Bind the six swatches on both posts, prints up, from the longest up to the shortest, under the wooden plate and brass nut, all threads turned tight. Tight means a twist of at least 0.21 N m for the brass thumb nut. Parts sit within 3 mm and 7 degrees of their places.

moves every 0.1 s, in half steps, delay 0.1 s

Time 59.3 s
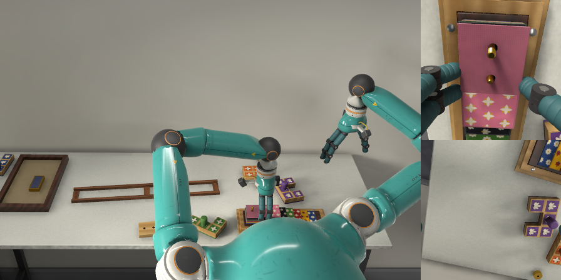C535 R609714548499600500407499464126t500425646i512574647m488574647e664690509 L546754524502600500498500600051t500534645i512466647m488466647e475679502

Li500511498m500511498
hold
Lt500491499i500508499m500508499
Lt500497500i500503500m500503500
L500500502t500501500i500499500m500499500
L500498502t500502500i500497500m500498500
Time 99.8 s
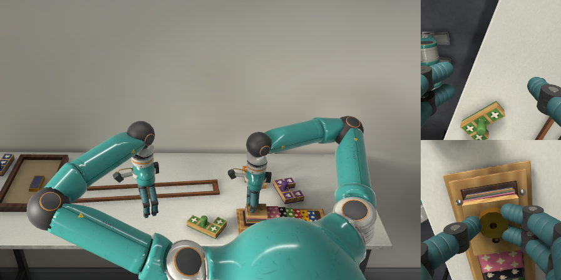C535 R537748522500600501518499598017t500483644i512517646m488517646e608693548 L458727501500600500463500593069t500543645i512458647m488458646e415679441

R498498502498610500500
R500498502500612502500
R500500500500612502500
R500498502500610500500e501480494
R500498502500610500500
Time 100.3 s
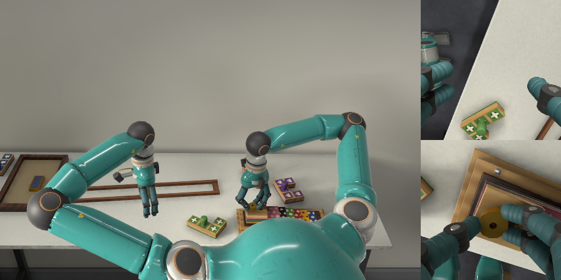C535 R537748523500600500594500535017t500483644i512517646m488517646e608689547 L458727501500600500463500593069t500543645i512458647m488458646e415680441

R500498502500610500500
R500498502500610502500e505480493
R500500502500612502500
R502498502500612500500
R502498502500610500500
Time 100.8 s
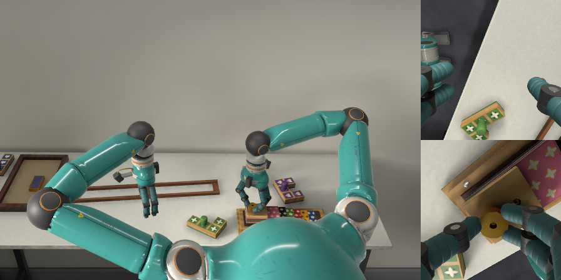C535 R537748523500600500578500438017t500483644i512517646m488517646e608684545 L458727501500600500463500593069t500543645i512458647m488458646e415679441

R502498500500610500500e503478490
R502498500500610502500
R502498500500610502500
R502498500500610500500e501482492
R502498500500610500500
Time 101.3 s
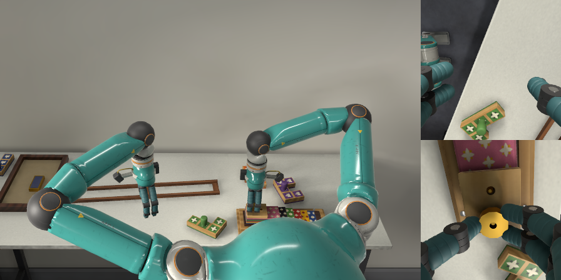C535 R538748523500600499487499401017t500483644i512517646m488517646e609680543 L458727501500600500463500593069t500543645i512458647m488458646e415680441

R500498498500610500500
R500498498500604500500e500478490
R500498500500566500500
R500498500
R500498500500504500500
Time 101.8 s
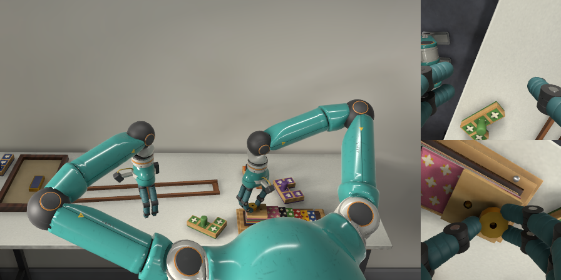C535 R538748523500600499415500448017t500483644i512517646m488517646e609675541 L458727501500600500463500593069t500543645i512458647m488458646e415679441

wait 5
R500496500
hold
hold
hold
Rt500515494i500488496m500487496
R498498500500498500500t500501500i500499500m500499500
R498498500500496500500t500499500i500501500m500501500
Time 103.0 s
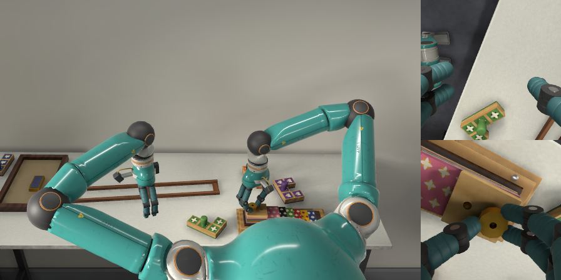C535 R538748523500600499414500449018t500482645i512517646m488517646e609675541 L458727501500600500463500593069t500543645i512458647m488458646e415679441

R500498500500486500500t500498500i500503500m500503500
R500498502500450500500t500497499i500504499m500504499
R500500502502410500500t500496500i500505500m500505500
R500500502502392498500t500495500e497514508
R498500500500390498500m500503500
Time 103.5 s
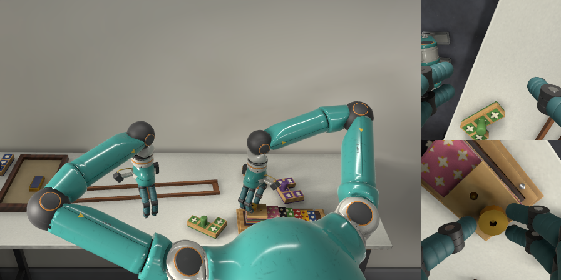C535 R538748523500600500447500415028t500477645i512522646m488522646e610677542 L458727501500600500463500593069t500543645i512458647m488458646e415679441

R498498500500388498500
R498500500500388500500m500501500e499514506
R498500500500388500500
R498500498500390500500
R498502498500390498500
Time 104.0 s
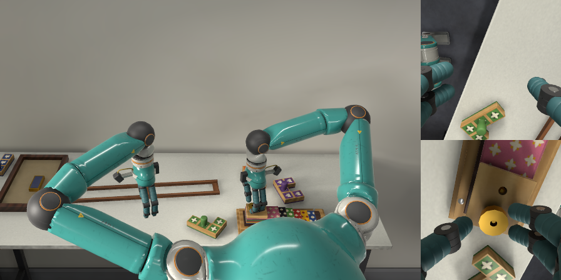C535 R537748523500600500546500411033t500474645i512524646m488524646e609681544 L458727501500600500463500593069t500543645i512458647m488458646e415679441

R500502500502388498500e497518508
R500500500500388500500
R500500498500388500500e499512504
R500500498500388500500
R501500496500388500500
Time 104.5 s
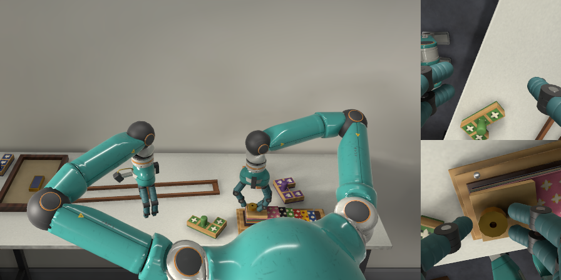C535 R537748523500600500600500495033t500474645i512524646m488524646e608686546 L458727501500600500463500593069t500543645i512458647m488458646e415679441

R500500498500390500500
R500500498502390500500e497514504
R500500498502388500500
R502500498500388498500
R502500500500388498500e497514504
